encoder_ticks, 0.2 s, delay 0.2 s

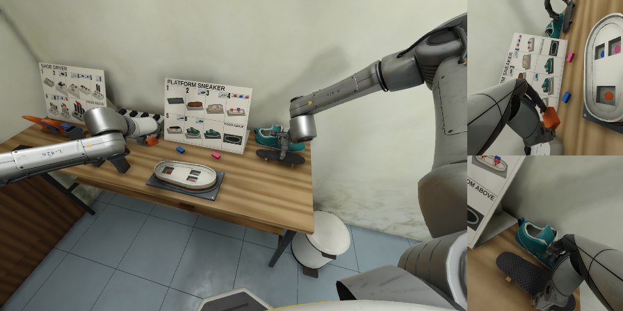R joints 95 64 -125 97 -130 39 -71, 645 -356 63, 4 9 -100, 91 -42 0, 77, tips 11 4 134, 25 98 135, 7 98 135, -11 98 131. L joints 67 58 -80 104 43 -36 10, 743 179 145, 46 20 -87, -44 90 -2, 22, tips 14 -24 134, 16 -74 135, 7 -48 67, -11 -47 60. Torso joints 713. Base. Camera 135 -19 631, 67 -16 -73, -23 -97 0
3132,2778,626,3157,564,2488,1245,77,11,4,134,25,98,135,7,98,135,-11,98,131,2811,2707,1136,3231,2532,1633,2162,22,14,-24,134,16,-74,135,7,-48,67,-11,-47,60,713,0,0,2048

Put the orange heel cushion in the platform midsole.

3132,2778,626,3157,564,2489,1246,77,11,4,134,25,98,135,7,98,135,-11,98,131,2916,2748,1053,3283,2768,1744,1911,7,15,-38,131,18,-62,132,7,-49,68,-11,-46,60,713,0,0,2048
